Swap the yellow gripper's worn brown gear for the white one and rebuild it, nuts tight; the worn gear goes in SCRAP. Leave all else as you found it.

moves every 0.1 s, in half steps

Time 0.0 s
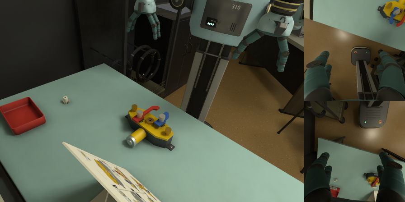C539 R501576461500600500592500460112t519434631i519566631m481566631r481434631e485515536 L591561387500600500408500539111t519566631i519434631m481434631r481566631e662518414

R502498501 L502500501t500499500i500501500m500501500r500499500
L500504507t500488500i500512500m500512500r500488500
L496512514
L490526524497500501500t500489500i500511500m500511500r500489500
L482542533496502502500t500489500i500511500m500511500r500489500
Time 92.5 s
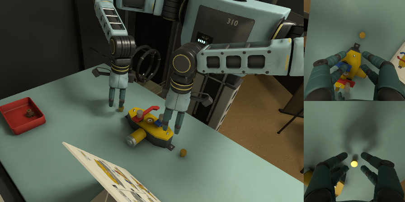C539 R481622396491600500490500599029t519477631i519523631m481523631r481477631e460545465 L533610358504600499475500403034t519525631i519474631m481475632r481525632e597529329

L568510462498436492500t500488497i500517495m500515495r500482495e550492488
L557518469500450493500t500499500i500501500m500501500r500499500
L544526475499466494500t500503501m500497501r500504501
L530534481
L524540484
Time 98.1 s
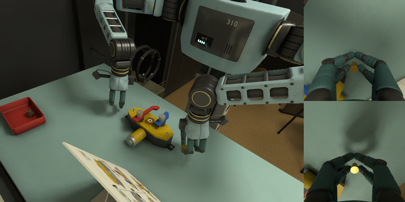C539 R482624396492600499490500599000t519492629i519506628m481516631r481485631e460547465 L547624349509600501510501401000t519508628i519494628m481483631r481515631e607534325

R520440487t500498501i500502501m500492498r500508497 L485440517e491468511
R530444478t500497501i500504501m500494498r500506498 L473444525
R537458471t500499500i500502500m500492497r500508497e505478458 L464458532
R545474462t500503499i500497498m500488495r500512495 L455474538
R550488458t500503499 L451488541
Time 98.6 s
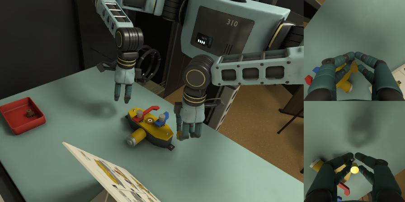C539 R488614390492600499490500599001t519491629i519508628m481517631r481485631e461542459 L541614354509600501510500401000t519508628i519494628m481483631r481515631e602529328

R547498461i500496499m500488496 L455498538
R538506469 L467506531
R525508482 L480508521
R513510494t500498501i500502501m500492498r500508498 L492510509
Rt500497501i500504501m500494498r500506498
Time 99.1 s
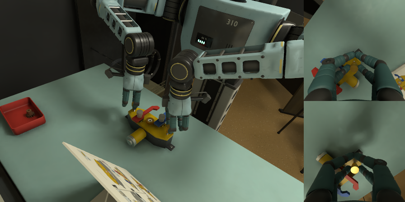C539 R495615384492600500490499599000t519492629i519506628m481517631r481485631e463542450 L534614360509600501510500401000t519508628i519494628m481483631r481515631e593530330

Rt500499500i500502500m500492497r500508497
Rt500503499i500497499m500487496r500512496
Rt500503499
Rr500512495
hold
hold
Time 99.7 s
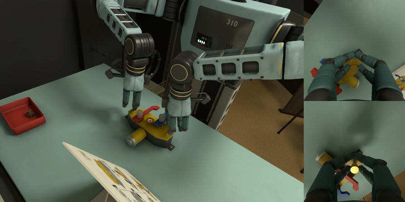C539 R495615384492600499490500599000t519492629i519506628m481516632r481485631e463543450 L534615360508600501510500401000t519508628i519494628m481483631r481515631e593530330

Rm500488495
hold
hold
hold
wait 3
R502500501 L501500503
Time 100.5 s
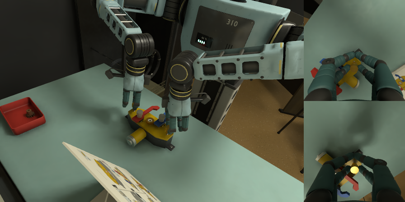C539 R495615384492600499490500599000t519492629i519506628m481516631r481485631e463543450 L534615360508600501510500401000t519508628i519494628m481483631r481515631e593530330

hold
R500502500501498503500 L501502503
R500502500
R502504501 L502504501
R502504501500500500500 L502504501
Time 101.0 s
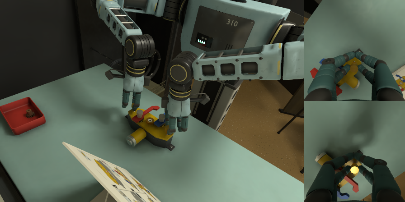C539 R495616384491600500489499599000t519492629i519506628m481516631r481485631e463543449 L533616360509600501510500401000t519508628i519494628m481483631r481515631e593530330

R503504502 L502504501
R502504501 L502504501
R502504501 L502504501
R502504501 L503504502
hold
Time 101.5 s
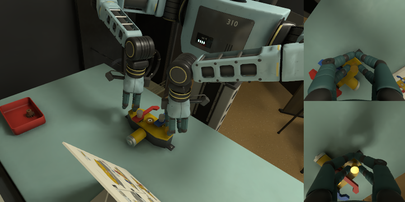C539 R495617384491600500489499599000t519492629i519506628m481516631r481485631e463543449 L534617360509600501510500401000t519508628i519494628m481484631r481516631e593531330

hold
R502500508500550500500t500503499i500496498m500486495r500514495 L501500494498550499500t500498499i500504498m500513495r500486494
R504502517500600500500t500507497i500489495m500479491r500521491e500500500 L498502487498598499500t500493497i500511495m500519491r500479491
R506502520500634500500t500506498i500491496m500481492r500519492 L496502483500634500500t500495498i500508496m500517493r500481492
R511502521500644500500t500499501i500501501m500491497r500509497 L492500483500644500500t500501501i500498501m500507498r500491497e498506499
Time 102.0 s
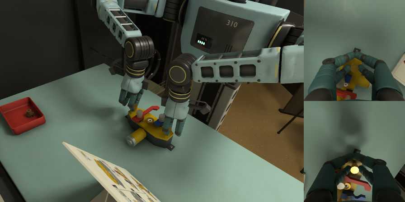C539 R495617387492600504544500590000t519493629i519505628m481516631r481485631e463544449 L533617358508600496456500410000t519507628i519495627m481485630r481516631e593532330

R515500518500646500500t500496501i500505501m500495498r500506498 L488500485500646500500t500504502i500494502m500503499r500495498
R519500514502646501500t500496501i500505501m500494498 L484500488500648500500i500495502
R521500511502646501500t500500499i500500499m500490497r500509497 L484502492500648500500t500500499i500500501m500508497r500491497
R523500505502646501500t500507497i500490496m500482493r500518493 L482500496500648500500t500493497i500510496m500516494r500482493
R523502500500648500500t500511495i500484492m500476489r500524489 L480500502499648502500t500489495i500516492m500522490r500476489
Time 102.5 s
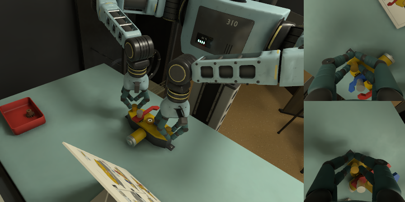C539 R499617389499600509600501501000t519493628i519506628m481516631r481485631e463545449 L529617355501600492400501500000t519507628i519495628m481485630r481516631e593534329

R523502498500644500500e500504500 L481500505499642502500e501506498
R519500495500620500500t500502499i500496498m500485494r500515494e501500498 L486500508499620502500t500498499i500504498m500513495r500486494e501506498
R513500494500592500500t500498501i500502501m500490497r500510497 L490500508500594500500t500503501i500498500m500508497r500491497e500500500
R509500494501558498500t500495502i500506502m500494498r500506498 L494500506500560500500t500506501i500494501m500505498r500494498e501504498
R504500498500524500500t500490502i500511503m500500499r500499499 L498500503500526500500t500510503i500489503m500499500r500500499e501504498
